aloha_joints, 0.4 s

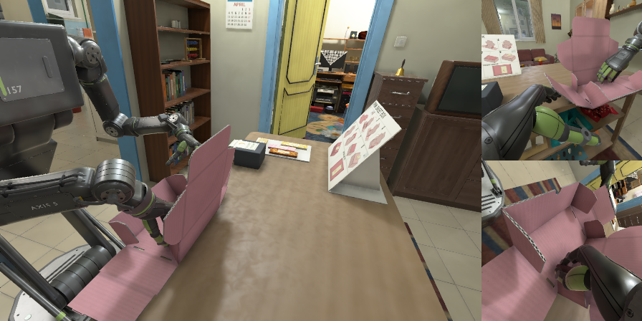R joints 45 22 -45 74 60 -72 -72, 549 -114 796, 34 -17 -92, -7 98 -21, 15, tips 25 55 118, 20 65 125, 4 104 125, -12 107 121, -28 104 102. L joints -8 20 11 107 70 -57 -13, 422 213 818, 15 -65 -74, -95 10 -28, 96, tips 56 13 116, 21 -105 124, 4 -106 125, -13 -107 122, -28 -104 102. Torso joints 419. Base. Camera 820 -457 1240, -25 85 -45, 95 31 5
[-0.140, 0.343, 0.199, 1.864, 1.224, -0.999, -0.221, 1.00, 0.056, 0.013, 0.116, 0.021, -0.105, 0.124, 0.004, -0.106, 0.125, -0.013, -0.107, 0.122, -0.028, -0.104, 0.102, 0.785, 0.386, -0.790, 1.298, 1.049, -1.248, -1.248, 0.15, 0.025, 0.055, 0.118, 0.020, 0.065, 0.125, 0.004, 0.104, 0.125, -0.012, 0.107, 0.121, -0.028, 0.104, 0.102, 0.419, 0.000, 0.000, 0.000]

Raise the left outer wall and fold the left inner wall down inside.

[-0.218, 0.187, 0.095, 2.039, 0.930, -0.767, -0.380, 1.00, 0.056, 0.013, 0.116, 0.021, -0.106, 0.124, 0.004, -0.106, 0.125, -0.013, -0.107, 0.121, -0.028, -0.104, 0.102, 0.789, 0.373, -0.811, 1.270, 1.022, -1.252, -1.240, 0.00, 0.020, 0.074, 0.106, 0.020, 0.046, 0.119, 0.004, 0.108, 0.126, -0.012, 0.107, 0.121, -0.028, 0.104, 0.102, 0.419, 0.000, 0.000, 0.000]
